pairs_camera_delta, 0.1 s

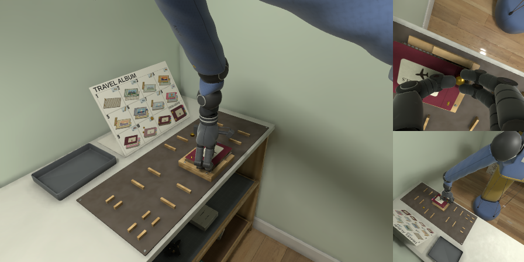R 39 118 923, 0 84 54, -30 51 -80, 6, tips 0 -16 158, 15 13 160, -15 12 160. Base. Camera 633, 0 -85 -53

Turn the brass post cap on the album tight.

position x=+1 y=+0 z=+0 rotation rx=-0.2 ry=+21.0 rz=+13.6 grip=-6 thumb thumb_x=+0 thumb_y=+3 thumb_z=-2 index index_x=+0 index_y=-6 index_z=-3 middle middle_x=+0 middle_y=-4 middle_z=-2 | base forward=+0 left=+0 turn_left=+0.0
